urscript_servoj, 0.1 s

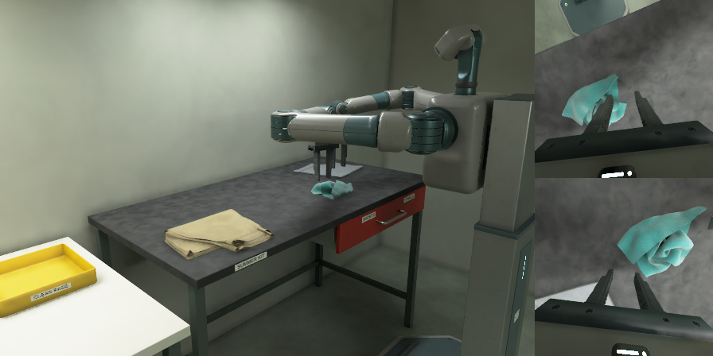R joints 96 30 -100 91 -85 83 -104, 657 -158 956, 0 0 -100, 27 96 0, 49. L joints 90 24 -90 103 90 -89 68, 576 57 957, 0 -1 -100, 20 98 -1, 50. Torso joints 704. Base. Camera -485 1417 1432, 69 -67 -27, -70 -71 -2
servoj([1.6812, 0.5315, -1.7476, 1.5861, -1.4826, 1.4506, -1.8238]) # right
rq_move(158) # right
servoj([1.5726, 0.4182, -1.5742, 1.8014, 1.5662, -1.5605, 1.1789]) # left
rq_move(156) # left
set_torso([0.704])
set_base([0.000, 0.000, 0.0000])

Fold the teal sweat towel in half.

servoj([1.6803, 0.5310, -1.7501, 1.6050, -1.4842, 1.4463, -1.7087]) # right
servoj([1.5672, 0.4210, -1.5724, 1.8292, 1.5634, -1.5619, 0.9946]) # left
